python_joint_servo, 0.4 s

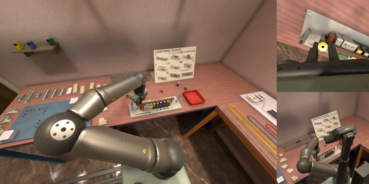R joints -82 56 -100 133 58 74 103, 375 56 89, 0 0 -100, 46 -89 0, 23. Torso joints 473. Base. Head -12 49. Camera 9 135 632, 65 -13 -75, -20 -98 0
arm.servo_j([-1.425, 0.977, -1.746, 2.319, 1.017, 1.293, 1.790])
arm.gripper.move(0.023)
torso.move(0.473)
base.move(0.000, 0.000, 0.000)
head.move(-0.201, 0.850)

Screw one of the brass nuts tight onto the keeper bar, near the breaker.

arm.servo_j([-1.408, 1.021, -1.757, 2.316, 1.038, 1.337, 1.990])
arm.gripper.move(0.038)
head.move(-0.200, 0.850)
